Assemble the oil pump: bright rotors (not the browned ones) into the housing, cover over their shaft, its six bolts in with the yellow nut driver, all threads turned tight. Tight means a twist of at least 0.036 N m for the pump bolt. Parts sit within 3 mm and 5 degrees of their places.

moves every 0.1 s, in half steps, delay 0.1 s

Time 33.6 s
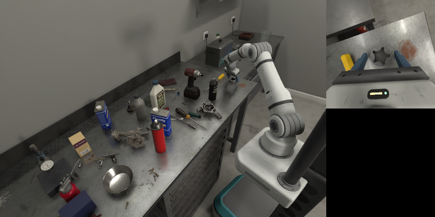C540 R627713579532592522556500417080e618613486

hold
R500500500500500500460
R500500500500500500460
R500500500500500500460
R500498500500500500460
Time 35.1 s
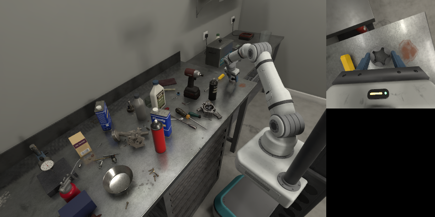C540 R627713579532592522556500417061e618613486

R500470500
R500462498
R500464498
R500474500
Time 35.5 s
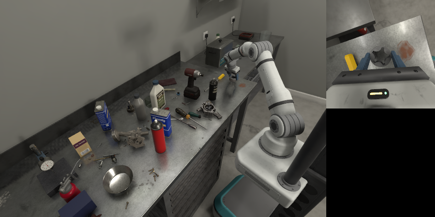C540 R627708579532592522556500417061e618611484

R500486500
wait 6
R500498498
hold
hold
hold
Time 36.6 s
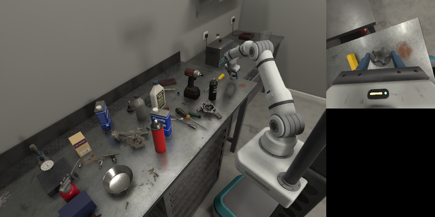C540 R627706579532592522556500417061e618610483

R495486493500502500500
R487472485500504500500
R475448472500508500500
R466428460500512500500
R456410446500516500500
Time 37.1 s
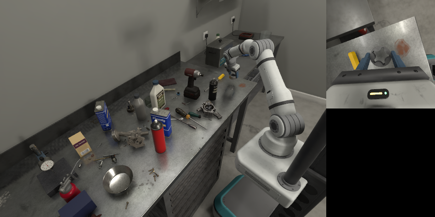C540 R624701577533592521554500416061e617606481

R450400436500518500500
R444404425500520500500
R442418416500522500500
R439436403498524500500
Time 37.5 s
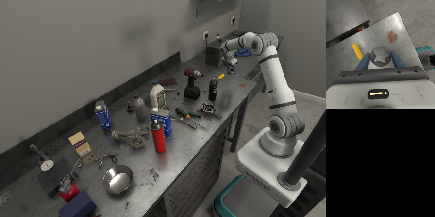C540 R614683565535592517544500410061e613595470

R435450394498526500500
R432460387498526502500
R431466383498528502500
R433466382498528500500
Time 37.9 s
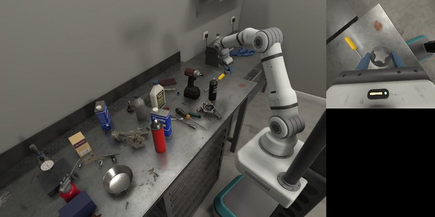C540 R601672545537592511528500404061e609585456

R431468381498528500500
R431468383498528500500
R431468383498528502500
R431468383500528502500
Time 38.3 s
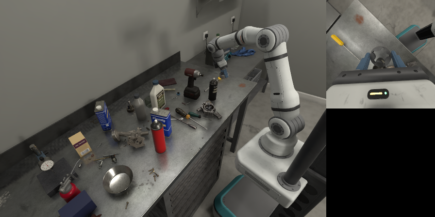C540 R587666521538592503509499400061e607578443

R432470385500526500500
R436486396498524500500
R439512413498520500500
R443548439498516500500
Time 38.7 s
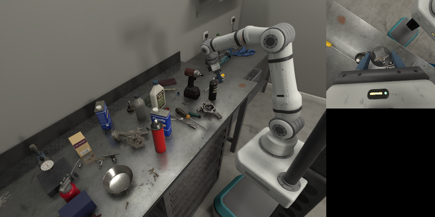C540 R574660499538592496491500400061e606575432

R449578461498510500500
R459598481
R467604493500502502500
R478596497
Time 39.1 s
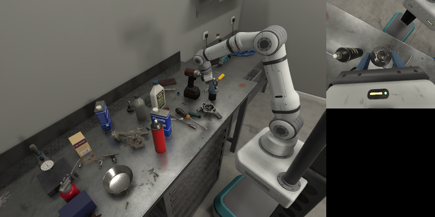C540 R563674490538592492483499401061e598577434

R486582497
R494568499500500500500
R498558500
R500550500
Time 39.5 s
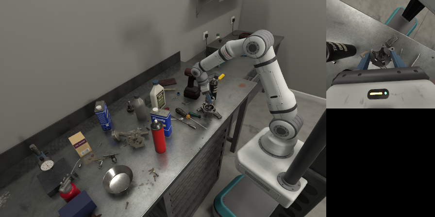C540 R560694490537592492482499402061e590584442

R500540500
R500528500
R500516498
R500506500
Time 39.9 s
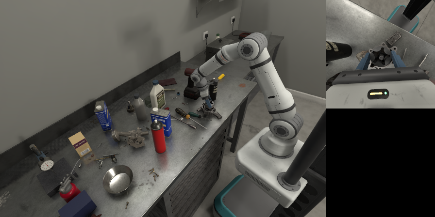C540 R560702490537592492483498402061e588586444

R500500500
R500498500
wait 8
R500498498
hold
R500500500
R500506500
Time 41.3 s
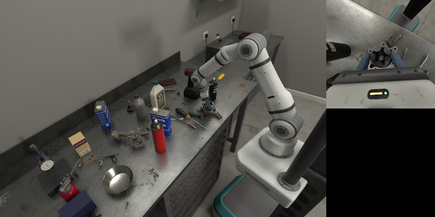C540 R560703490537592492483499402061e587586444

R500510500
R500510500
R500498500
hold
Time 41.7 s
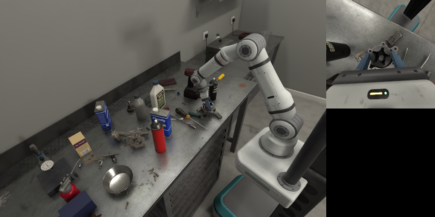C540 R560704490538592492482499402062e587587445

hold
hold
hold
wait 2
R500498500500496500500
